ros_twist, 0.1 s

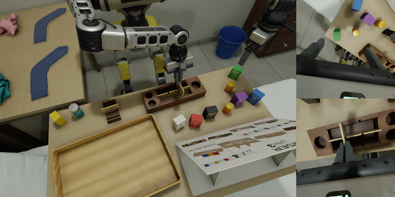R 392 116 867, 26 3 -97, 11 -99 0, 3. L 410 393 976, 0 0 -100, 48 -88 0, 110. Base. Camera 805 -78 1471, -51 7 -86, 21 98 -5

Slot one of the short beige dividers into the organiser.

right_twist: {linear: {x: 0.000, y: 0.000, z: -0.029}, angular: {x: 0.00, y: 0.00, z: 0.00}}
right_gripper: {position: 0.000}
left_twist: {linear: {x: 0.000, y: 0.000, z: 0.000}, angular: {x: 0.00, y: 0.00, z: 0.00}}
left_gripper: {position: 0.110}
cmd_vel: {linear: {x: 0.000, y: 0.000}, angular: {z: 0.00}}
